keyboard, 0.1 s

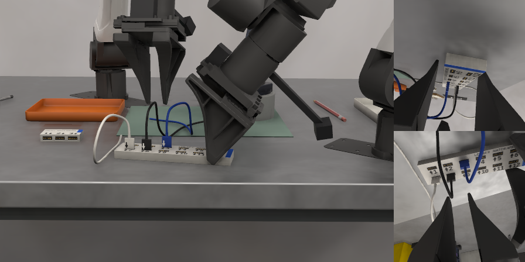R -53 145 744, -4 96 -28, 98 -2 -18, 21. L 31 217 725, -62 78 13, -19 1 -98, 48. Camera 230, 0 25 97, 100 -1 0

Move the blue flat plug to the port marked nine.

R> d8 r1 w4 L> x19
